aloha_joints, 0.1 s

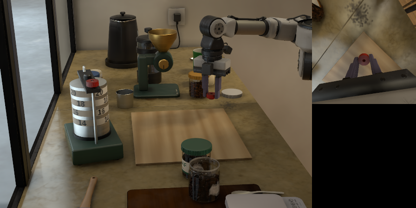R joints 101 90 -80 133 97 -98 -32, 524 -201 81, -1 0 -100, -90 43 0, 31. Torso joints 668. Base. Camera 593 1332 620, 7 -93 -35, -100 -7 -2
[1.764, 1.567, -1.398, 2.317, 1.686, -1.707, -0.563, 0.28, 0.668, 0.000, 0.000, 0.000]

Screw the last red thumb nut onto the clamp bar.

[1.660, 1.611, -1.344, 2.250, 1.754, -1.725, -0.670, 0.00, 0.668, 0.000, 0.000, 0.000]
